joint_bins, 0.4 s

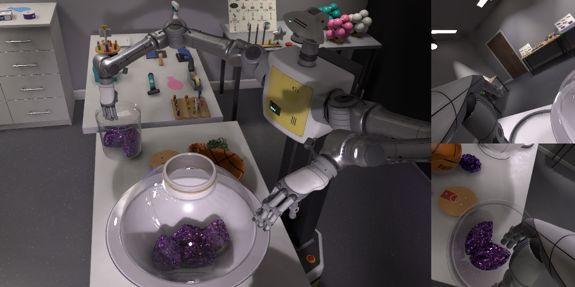R joints 61 83 -74 75 108 -70 -51, 560 -638 203, -31 -35 -88, 52 71 -47, 79, tips 11 4 134, 24 98 135, 6 99 135, -12 99 131. L joints 84 108 -70 109 -97 43 -148, 596 433 507, 38 0 -93, -93 0 -38, 104, tips 9 10 133, 25 -112 135, 6 -113 135, -11 -113 131. Torso joints 762. Base. Camera 1102 823 1204, -49 -62 -62, -81 59 5

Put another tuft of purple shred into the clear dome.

107 109 128 111 123 149 120 194 128 128 128 128 128 128 128 128 128 128 128 128 128 128 128 128 128 128 128 255 128 128 128 128 128 128 128 128 128 128 128 128 128 128 128 128
